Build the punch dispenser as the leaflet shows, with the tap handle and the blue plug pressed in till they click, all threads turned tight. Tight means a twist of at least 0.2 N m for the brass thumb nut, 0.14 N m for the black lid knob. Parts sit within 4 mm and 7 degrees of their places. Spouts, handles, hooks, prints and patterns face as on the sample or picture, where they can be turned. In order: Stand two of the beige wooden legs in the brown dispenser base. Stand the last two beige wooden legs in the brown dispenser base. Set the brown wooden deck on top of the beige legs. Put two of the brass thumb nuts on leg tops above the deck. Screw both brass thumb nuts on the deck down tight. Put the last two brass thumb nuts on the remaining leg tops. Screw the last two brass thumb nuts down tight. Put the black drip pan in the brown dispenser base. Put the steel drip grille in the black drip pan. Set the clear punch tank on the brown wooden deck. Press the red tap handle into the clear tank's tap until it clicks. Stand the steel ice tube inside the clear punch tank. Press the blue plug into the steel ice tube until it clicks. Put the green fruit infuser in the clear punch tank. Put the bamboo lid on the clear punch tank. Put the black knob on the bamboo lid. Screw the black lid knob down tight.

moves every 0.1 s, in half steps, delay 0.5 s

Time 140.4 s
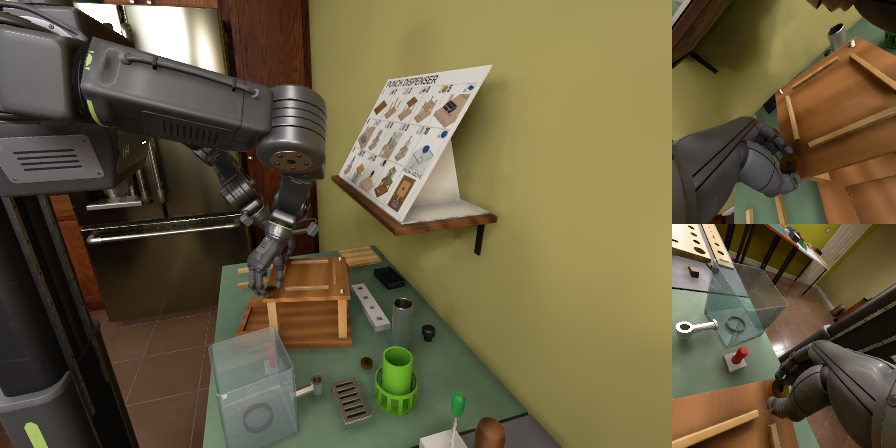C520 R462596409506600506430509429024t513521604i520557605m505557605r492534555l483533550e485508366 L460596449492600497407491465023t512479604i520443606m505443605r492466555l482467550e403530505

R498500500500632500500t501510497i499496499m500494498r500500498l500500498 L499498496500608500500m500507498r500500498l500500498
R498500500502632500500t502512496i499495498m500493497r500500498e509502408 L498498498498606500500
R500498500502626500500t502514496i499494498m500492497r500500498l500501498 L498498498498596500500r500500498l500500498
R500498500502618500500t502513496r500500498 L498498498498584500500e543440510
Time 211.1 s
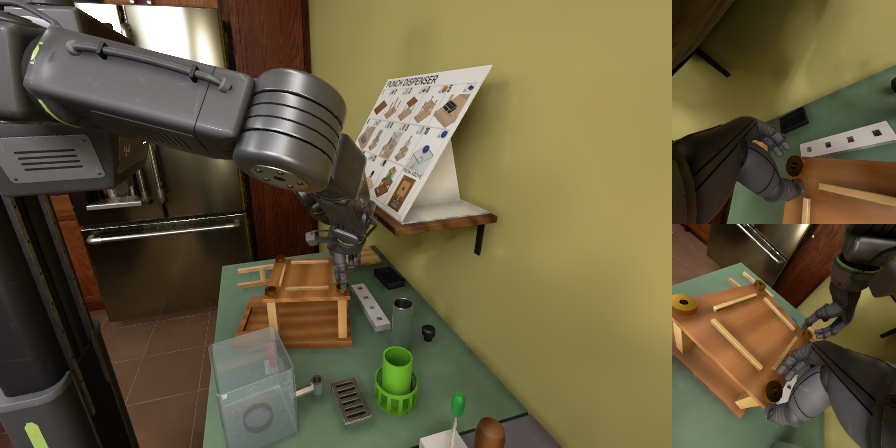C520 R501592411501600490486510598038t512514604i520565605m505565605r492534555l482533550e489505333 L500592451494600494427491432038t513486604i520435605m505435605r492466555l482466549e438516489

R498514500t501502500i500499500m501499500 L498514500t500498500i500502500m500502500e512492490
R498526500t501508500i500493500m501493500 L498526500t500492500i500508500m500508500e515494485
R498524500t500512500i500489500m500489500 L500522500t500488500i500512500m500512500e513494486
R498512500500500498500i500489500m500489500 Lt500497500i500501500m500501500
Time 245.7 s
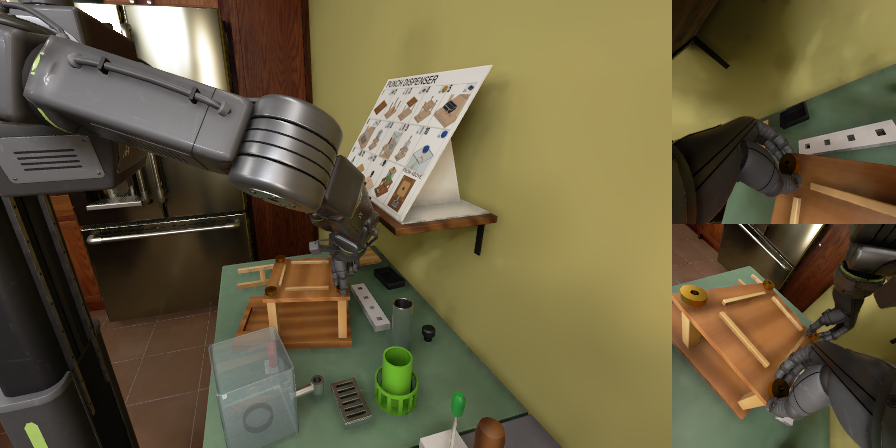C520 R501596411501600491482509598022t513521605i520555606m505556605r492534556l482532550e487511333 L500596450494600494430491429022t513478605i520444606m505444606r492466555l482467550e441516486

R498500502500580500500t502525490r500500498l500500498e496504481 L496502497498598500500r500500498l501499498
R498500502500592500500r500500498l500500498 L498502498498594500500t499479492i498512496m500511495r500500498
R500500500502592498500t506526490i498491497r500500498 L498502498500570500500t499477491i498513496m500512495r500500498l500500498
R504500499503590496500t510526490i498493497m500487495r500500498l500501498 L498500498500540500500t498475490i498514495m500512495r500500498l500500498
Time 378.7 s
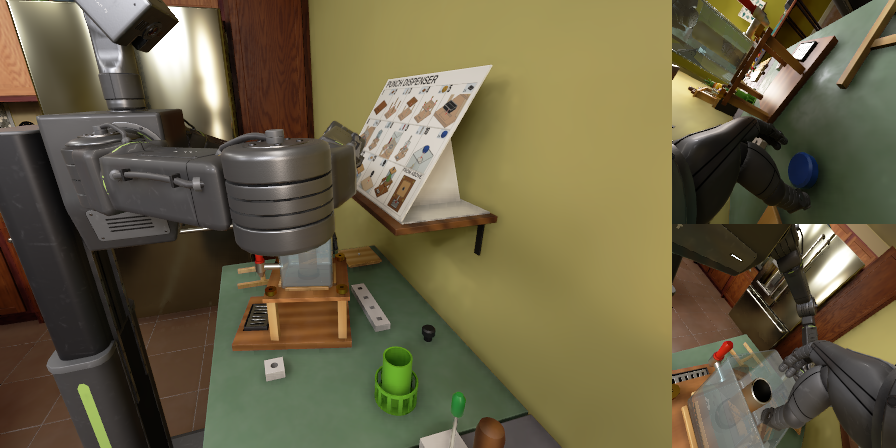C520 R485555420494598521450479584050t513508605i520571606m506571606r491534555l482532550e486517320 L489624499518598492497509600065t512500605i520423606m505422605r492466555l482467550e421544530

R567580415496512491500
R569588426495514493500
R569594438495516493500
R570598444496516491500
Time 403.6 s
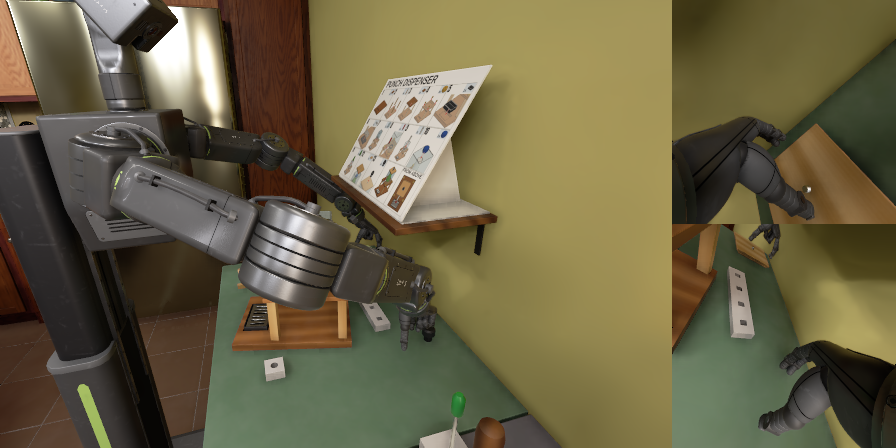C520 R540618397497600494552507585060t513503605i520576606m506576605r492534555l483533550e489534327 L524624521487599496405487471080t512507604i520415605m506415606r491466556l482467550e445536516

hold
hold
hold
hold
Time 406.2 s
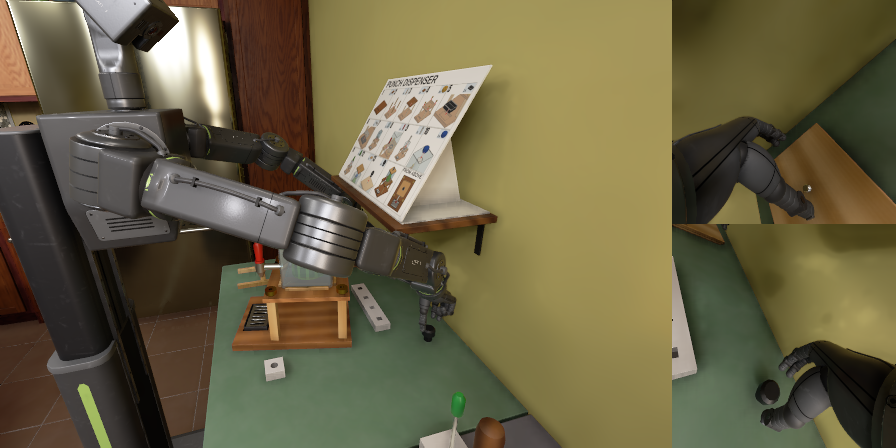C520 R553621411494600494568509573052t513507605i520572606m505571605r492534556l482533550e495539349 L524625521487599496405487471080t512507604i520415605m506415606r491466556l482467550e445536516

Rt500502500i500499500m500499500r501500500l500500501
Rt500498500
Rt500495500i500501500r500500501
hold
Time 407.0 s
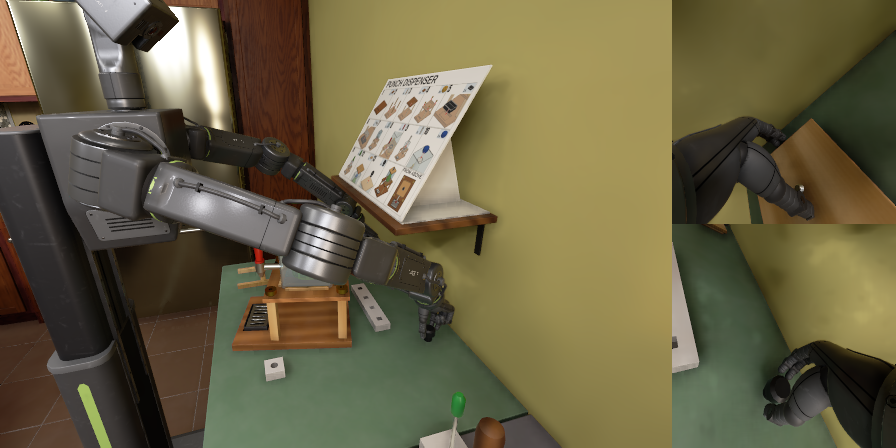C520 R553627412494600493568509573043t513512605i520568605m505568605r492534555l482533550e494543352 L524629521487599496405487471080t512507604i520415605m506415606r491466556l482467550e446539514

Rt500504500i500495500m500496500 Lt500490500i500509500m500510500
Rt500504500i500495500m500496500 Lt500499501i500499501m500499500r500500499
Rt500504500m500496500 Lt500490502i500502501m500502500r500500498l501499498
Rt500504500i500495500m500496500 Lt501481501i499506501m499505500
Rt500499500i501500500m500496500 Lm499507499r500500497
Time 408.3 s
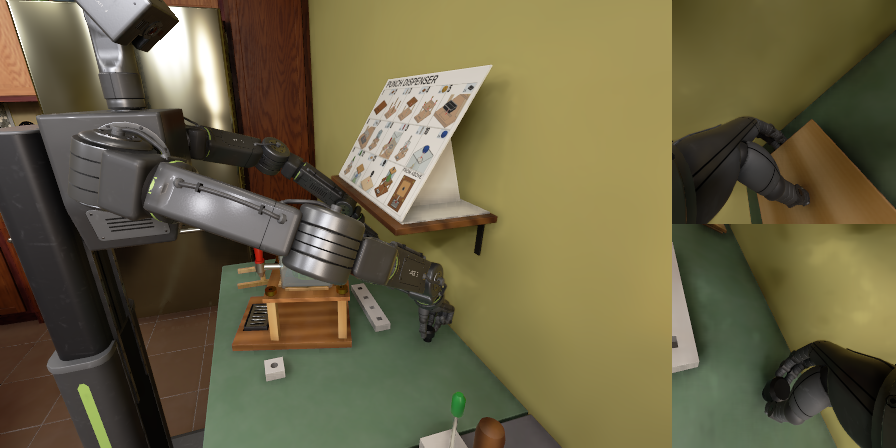C520 R553627412494600493568509573028t513517604i520558605m505558605r492534556l482533551e494543352 L524629521487599496405487471062t513497606i519423606m506422605r492466552l482467547e446539514

Rr500500498l500500498 Lr500499498l500499499
Rt501514497m500494498r500500498l500500498
R497496495r500500498 L494494497
R494488480500498500500t501515496i499492498r500500498l500500498 L485474493500506500500
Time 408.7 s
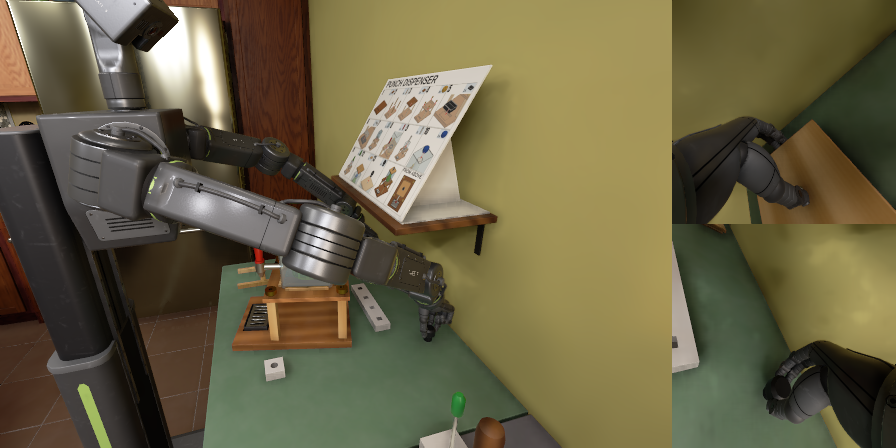C520 R553627412494600493568509573026t512520604i520558605m505558605r492534553l483533548e494543352 L524629521487599496405487471062t512497605i520423606m506422605r492466550l482466544e446539514

R491480460500496500500m500493497r500501498 L470450486500514500500
R481476427500490500500t502516496l500501499 L448422474500526502500e447442563
R467476404500488500500l500501499 L428402462500538502500e427432574
R437476413i498491498r500501499 L417390456500546502500t501484500r500499499e417430572
R406478437t501518495m500492497l500501499 L411386453500550502500e413428563
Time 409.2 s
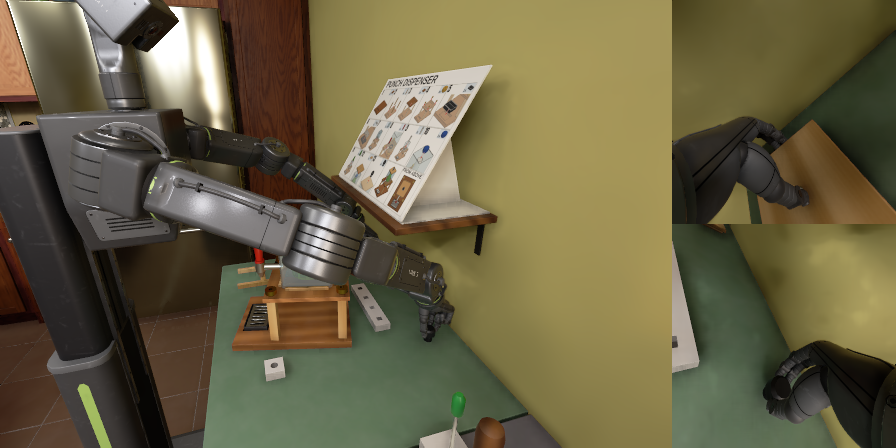C520 R553627411494600493568509573025t513520604i520558605m505558605r492533550l482533545e494543352 L524629521487599496405487471061t512497605i520423606m506422605r492466548l481465543e446539514

R381482473502500502500i498490497 L409388452498550502500
R369484502502504502500r499501499 L409388454497550504500
R366486519502508502500l500501500 L409390454497550504500
R371486526500510500500 L409388452497550504500
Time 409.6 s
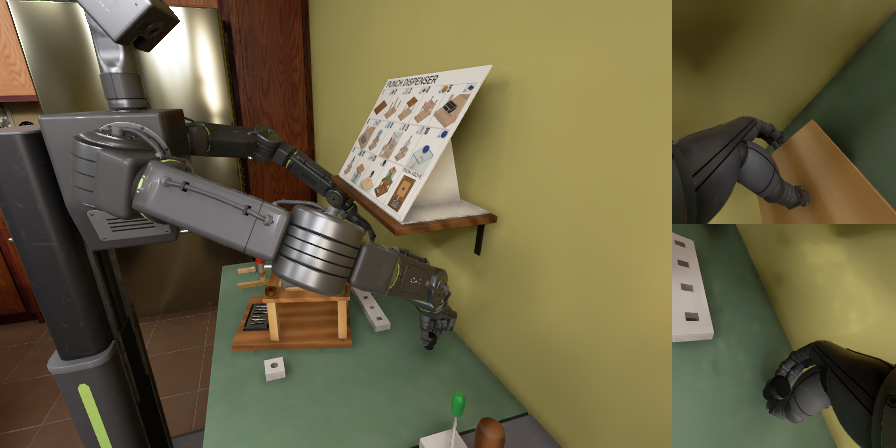C520 R550624400495600493564509576025t513520604i521558605m505558605r492534548l482534544e493540341 L516617517487599499402487486061t512497605i520423606m506422605r492465548l481465543e438530523

R392490522500510500500 L409388452497550504500
R415496516e488516488 L409388452497550504500
R449500511502504500500e495508495 L411390453497552504500e426474512
R475500505 L411392453499552504500
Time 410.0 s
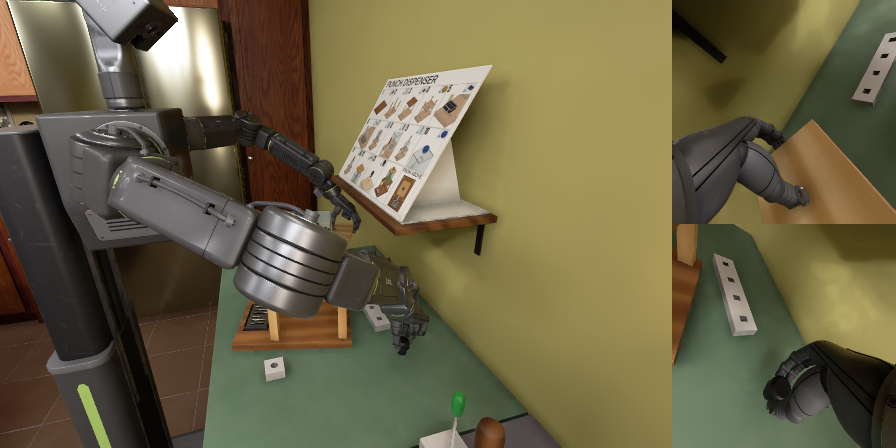C520 R531621395495600493564509576025t513520604i520557605m505558605r492535547l482534543e488536326 L501598510486599502402486514062t512497605i520423606m506422605r492465547l481465543e423519533

R489500502 L419394446499552504500
L424400437499552504500
L438410421499552504500
L452422407499550504500
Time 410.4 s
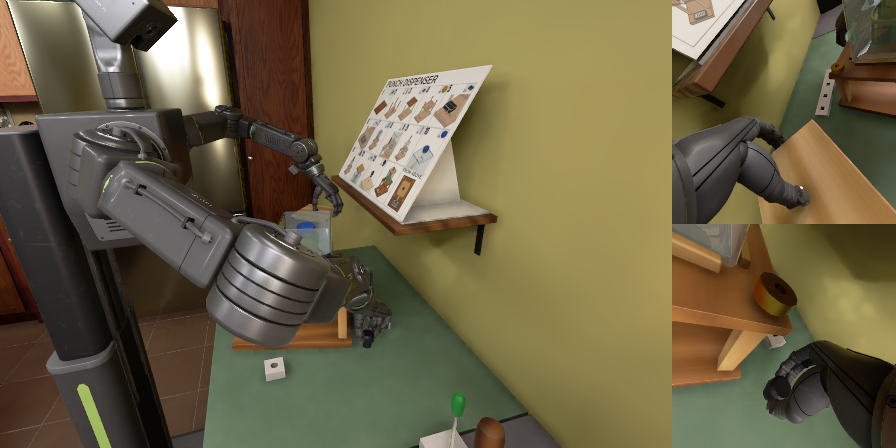C520 R514620399495600493568509573025t512520604i520557605m505558605r491536547l482535543e483539320 L487580503487599506410485541062t512497605i520423606m506422605r492465547l481465543e408514538

L474438389499550506500e562458485
L491452374499550506500e590448476
L508466361499548504500e615444463
L517478357499546504500e630450449
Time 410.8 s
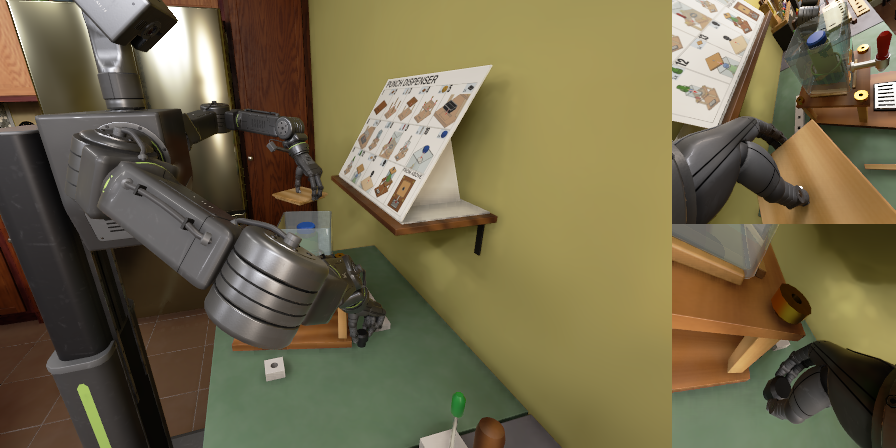C520 R512620399494600494568508573025t512520604i520557605m505558605r491536547l482535543e483539320 L474563494488599509426485565062t512497605i520423606m506422605r492465547l481465543e397511539

L524484354499544504500e636456436
L526488352500542502500e637464422
L526488352500542502500e633470411
L526488352500542502500e627480402
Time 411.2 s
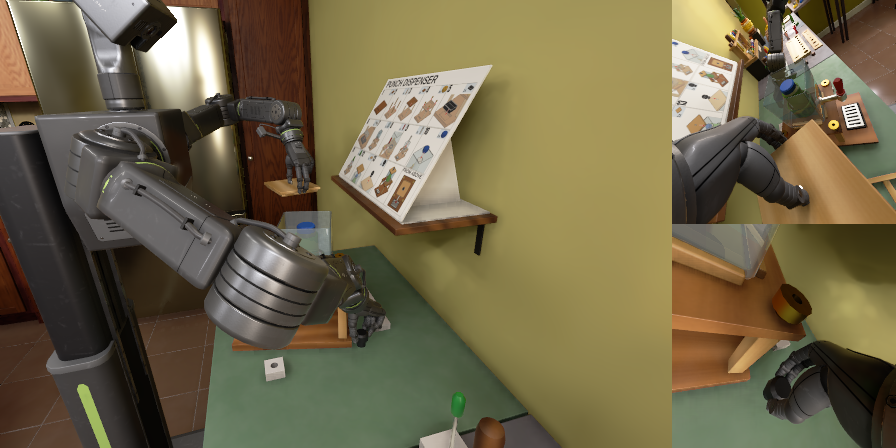C520 R512620399494600494568509573025t512520604i520557605m505558605r491536547l482535543e483539320 L470553476489599513447483583062t512497605i520423606m506422605r492465547l481465543e404505538

L526490352498542502500e618486392
L525496358498540502500
L517516387498532502500
L511532423498522500500
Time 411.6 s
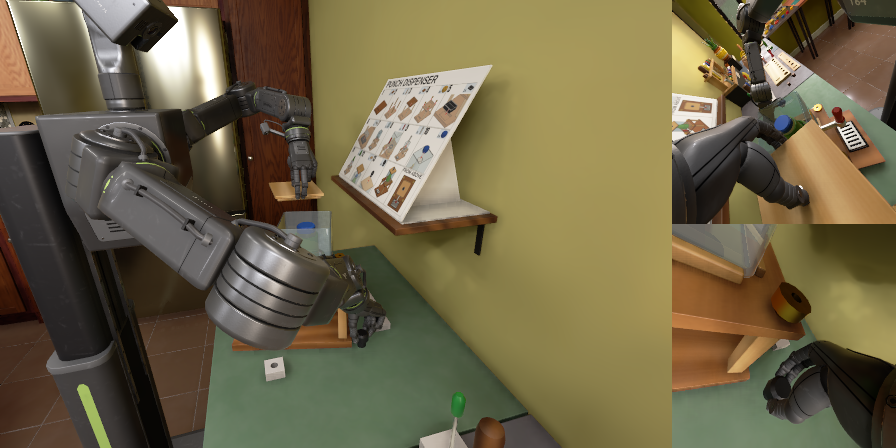C520 R512620399494600494568509573025t512520604i520557605m505558605r491536547l482535543e483539320 L474551452491598517470481594062t512497605i520423606m506422605r492465547l481465543e426496528

L504530458498512500500
hold
hold
L496500499
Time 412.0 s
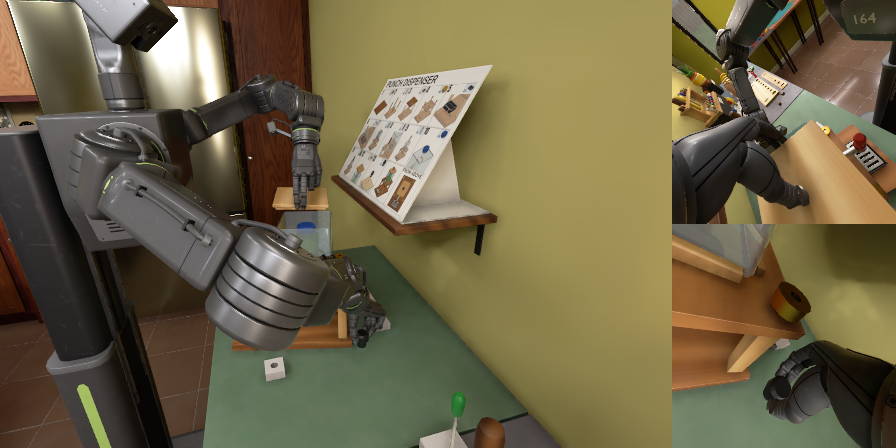C520 R512620399494600494568508573025t512520604i520557605m505558605r491536547l482535543e483539320 L479550429493598519493481598061t512497605i520423606m506422605r492465547l481465543e446493511

hold
hold
hold
hold
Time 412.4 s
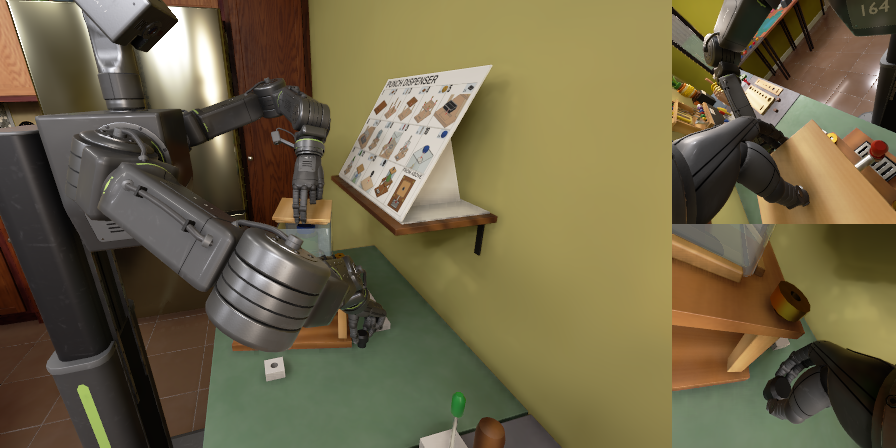C520 R512620399494600494568508573025t512520604i520557605m505558605r491536547l482535543e483539320 L480554422494598519500481598061t512497605i520423606m506422605r492465547l481465543e453496503

R498500502 L497500504
hold
hold
L498498502
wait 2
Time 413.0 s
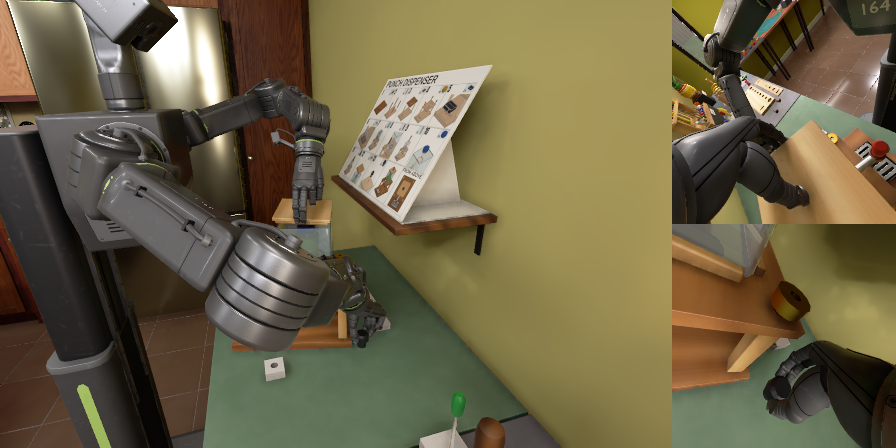C520 R512620399494600494568508573025t512520604i520557605m505558605r491536547l482535543e483539320 L480554421494598518500482598061t512497605i520423606m506422605r492465547l481465543e453496502

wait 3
Rt503518495r500501500 L497500504502498500500
L497502507502496500500
L497504507
L497506506
L497508504500498498500
L498508502
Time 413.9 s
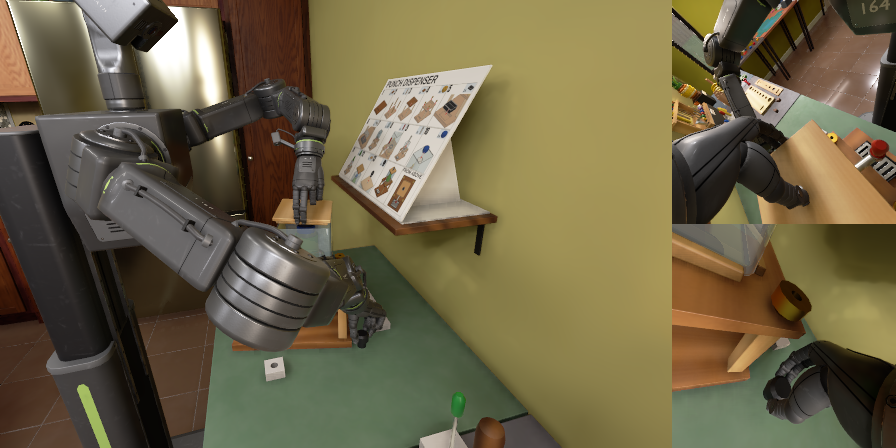C520 R512620399494600494568508573025t512520604i520557605m505558605r491536547l482535543e483540320 L480554422494598518500482598061t512497605i520423606m506422605r492465547l481465543e453497503

L500506498
L503502494
L503500494
L501500496498500498500
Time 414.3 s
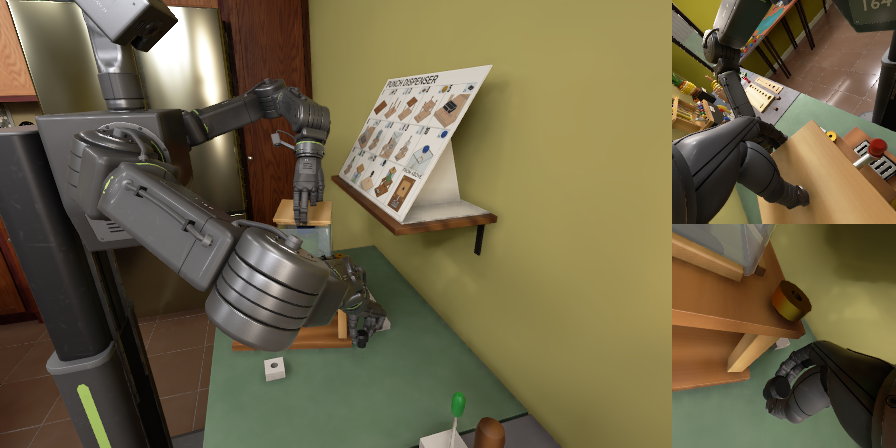C520 R512620399494600494568508573025t514520604i520557605m505557605r491536547l482535543e483540320 L480556423494598519498481598061t512497605i520423606m506422605r492465547l481465543e453497503

Rt500518495 L498502500497500495500
L496504501495500495500
L495506503493500495500
L495508503493500495500
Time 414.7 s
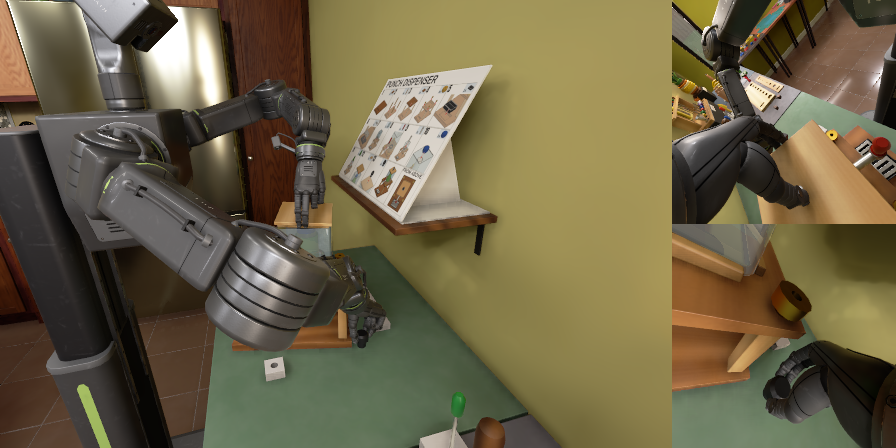C520 R512620399494600494568508573025t514520604i520557605m505557605r491536547l482535543e483540320 L481557422494598519498481598061t512497605i520423606m506422605r492465547l481465543e453497503

L495510505495500495500
L495508503497500495500
L495504503
Le498496500
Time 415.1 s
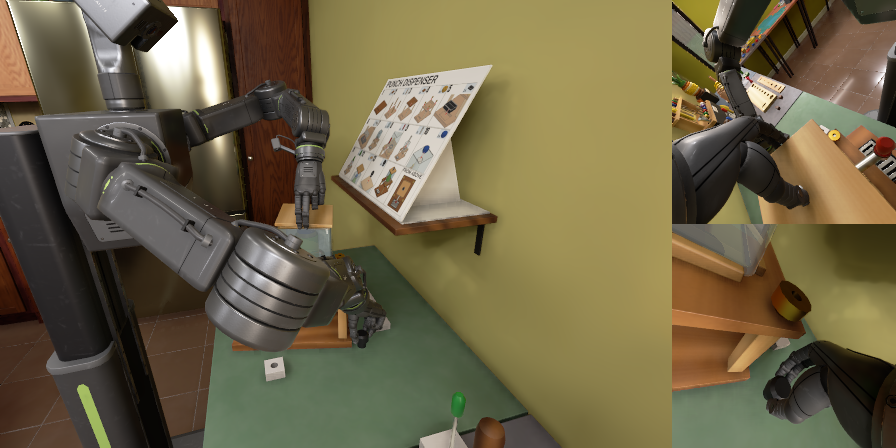C520 R512620399494600494568508573025t513520604i520557605m505558605r491536547l482535543e483540320 L481557422496598517497483598062t513497605i520423606m506422605r492465547l481465543e453498503

hold
hold
hold
Lt500489500i500505500m499505500
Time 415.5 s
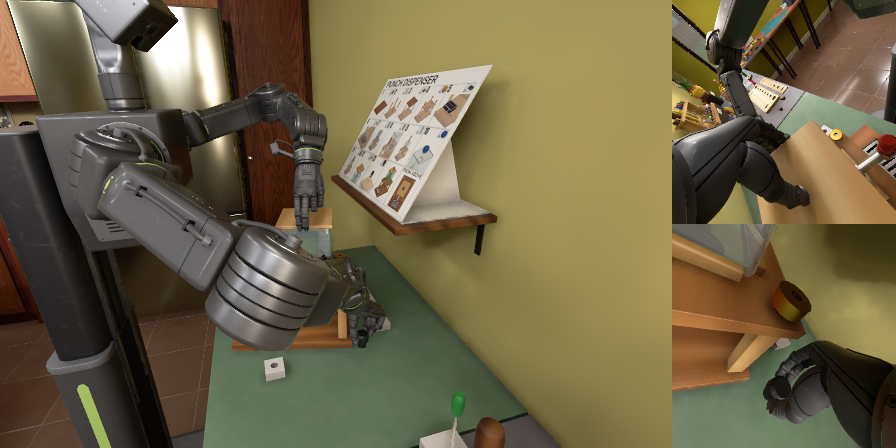C520 R512620399494600494568508573025t512520604i520557605m505558605r491536547l482535543e483540320 L481559422499599514497486599062t513497605i520423606m506423605r492465547l481465543e452499505

Lt500498500i500501500m500501500
Lt500501500i500499500m500499500
Lt500501500i500499500m500498500
L498498502t500501500i500498500m500498500
Lt500502500i500497500m500497500
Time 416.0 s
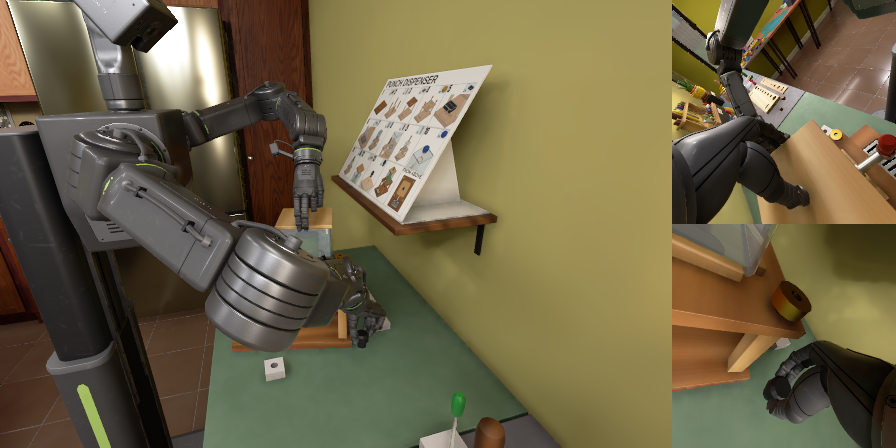C520 R512620399494600494568508573025t512520604i520557605m505558605r491536547l482535543e483540320 L481559422499599514497486599062t513497605i520423606m505422605r492465547l481465543e452498505

Lt500506500i500495500m500494500r500500501l500500501
Lt500507499i500495500r500501505l501502503
Lr500501504l500501503
Li500498500l501502505
R494496491 L499488506500498500500t500501500r500502503
R486490469 L502466513500494500500
R477484441 L510448532498484500500
R467478414 L520442557496472497500r500500501l500500501
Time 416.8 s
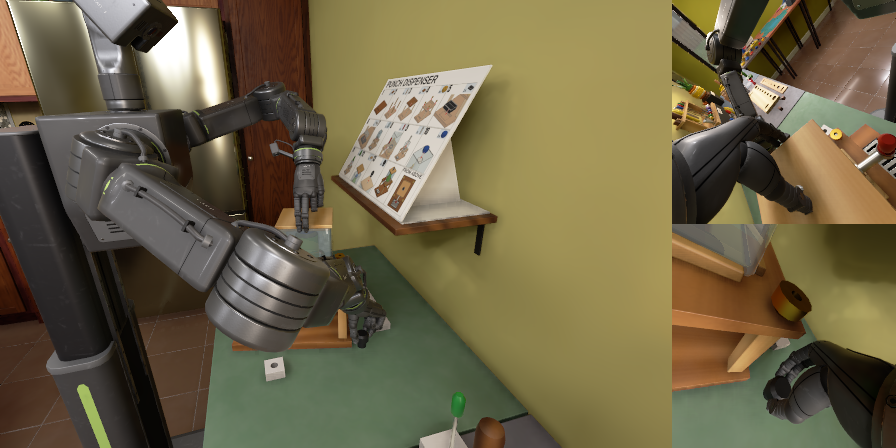C520 R512620399494600494568508573025t512520604i520557605m505558605r491536547l482535543e483540320 L481559422499599514497486599076t512504605i520416606m506416605r492465548l482465544e452498505

R465476406 L528440579493462497500r500499501e443476554
R467478416 L534442590493456497500e438482557
R477482441 L537440597493454497500r500499501e437486555
L539442597493454497500e438488549
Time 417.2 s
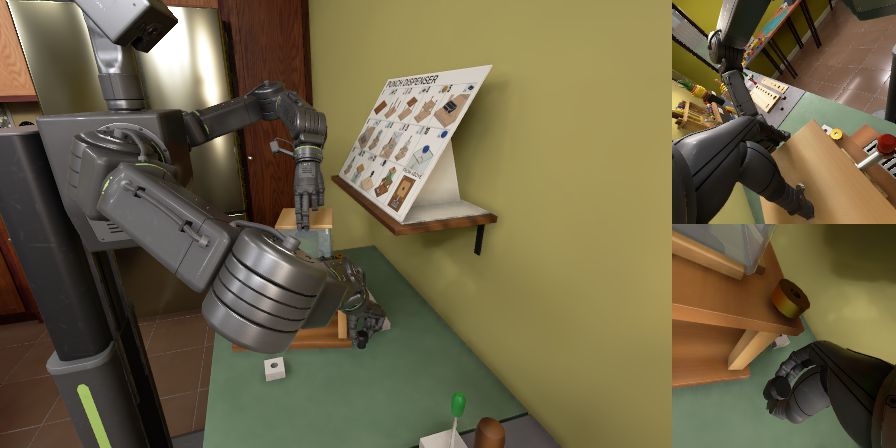C520 R512620397494600494568508573025t512520604i520557605m505558605r491536547l482535543e482539318 L481557423499599514496486599080t512507604i520414605m506415605r492467553l482467549e451498506

R494496487 L539442597493452497500r500500501
R496498497t502518495i499491498m499493498 L539442597493452497500
L537442595495452495500
L537442595495454495500
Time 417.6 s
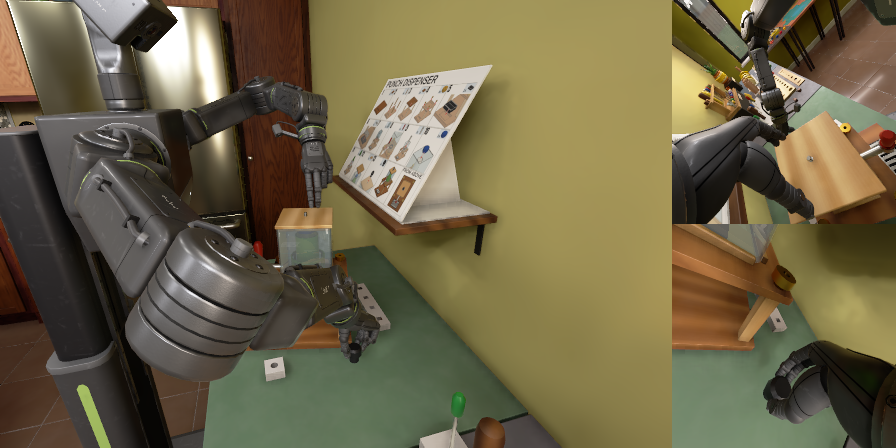C520 R506616383495600494568508573025t512520604i520557605m505558605r491536547l482535543e472534306 L486547434498599510477490597080t512507604i520414605m506415605r492467554l482467550e443494514

L533448586494458497500
L527456572494464497500
L519468552496474497500
Le487490502
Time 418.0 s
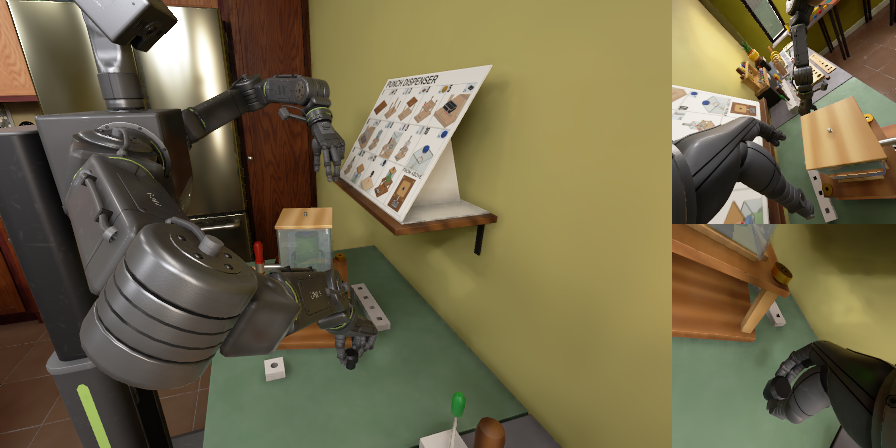C520 R505615379494600494568508573025t512520604i520557605m505558605r491536547l482535543e469532303 L493538450498600505451495587079t512507604i520414605m506415605r492467555l482467550e433492522

hold
hold
L498498500
hold
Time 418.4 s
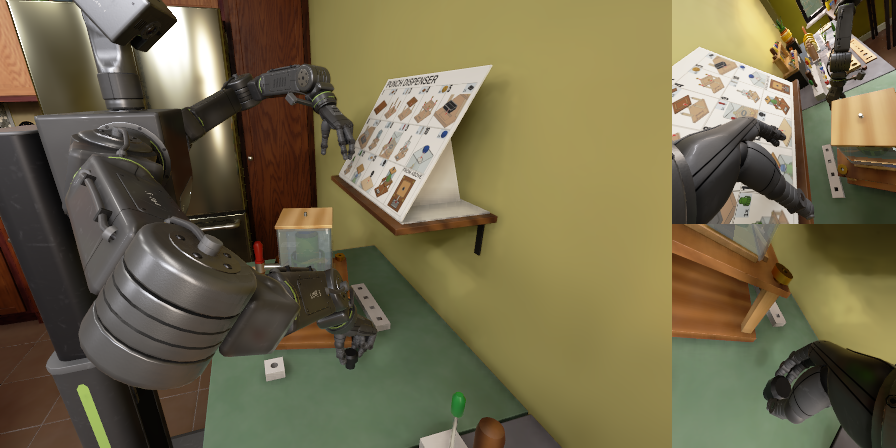C520 R505615379494600494568508573025t513520604i520558605m504558605r491536547l482535543e469532303 L499529464499600501431499572080t512507604i520414605m506415605r492467555l482467550e425491526

hold
R498492500e504490503 L496492501e502494500
R498478500e504478503 L496478499e502482500
R498460500e504462503 L496462499e502464500
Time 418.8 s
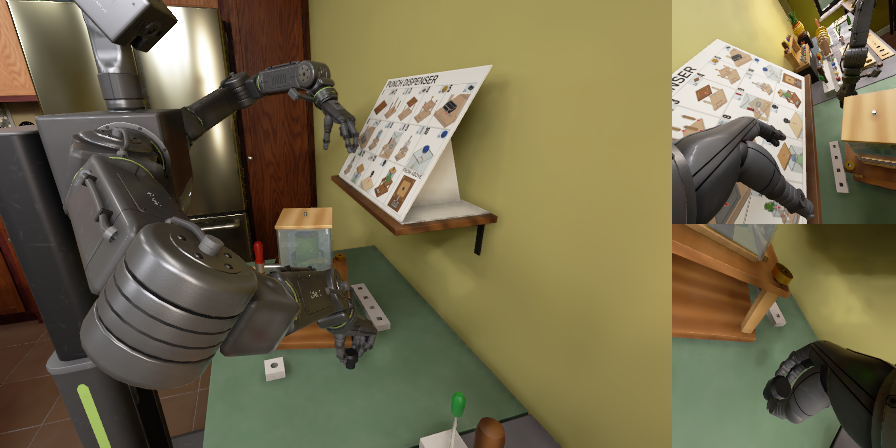C520 R505615379494600494568508573025t513520604i520558605m504558605r491536547l482535543e469532303 L501527468500600500427500568080t512507604i520414605m506415605r492467555l482467550e424490527

R498446502e502450500 L496446499e502452498
R498436502e500444500 L498436502e502446498
R498434500e500442500 L498434502e502444498
R498438500e500444500 L498440500e502444498
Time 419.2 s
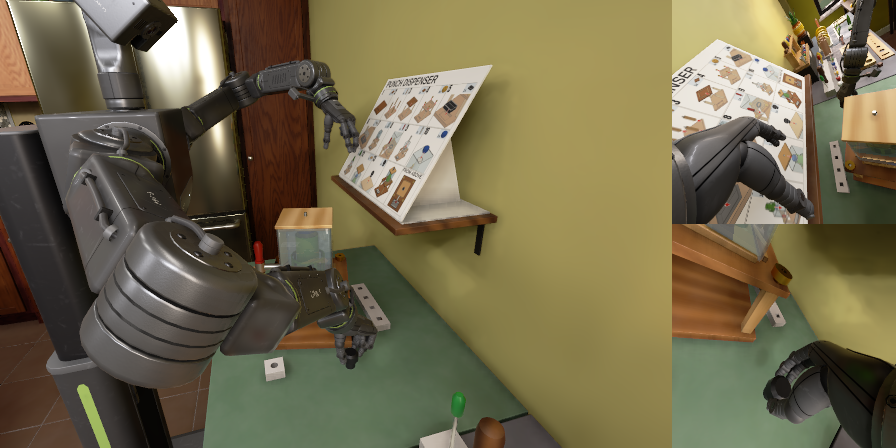C520 R505615379494600494568509573025t513520604i520558605m504558605r491536547l482535543e469532303 L501526468500600500427500568080t512507604i520414605m506415605r492467555l482467550e424490526

R498444500e502446502 L498444500e502446498
R498446500e502448502 L498444500e502448498
R498446500e502448502 L498446502e502450500
R498446502e502448502 L496448501e502448500
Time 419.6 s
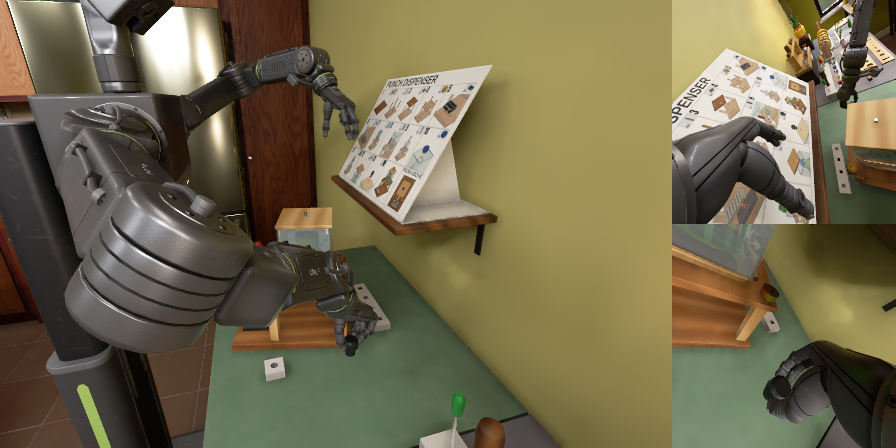C520 R505606379494600494568508573025t513520604i520558605m504558605r491536547l482535543e469524303 L501517468500600500427500568080t512507604i520414605m506415605r492467555l482467550e424483526

R498444502i499490497e502446502 L496444501e502446500
R498446502e504444503 L496446499e502444498
R498454500e505448505 L498454500e502448500
R498468500e505462505 L498470500e502460500
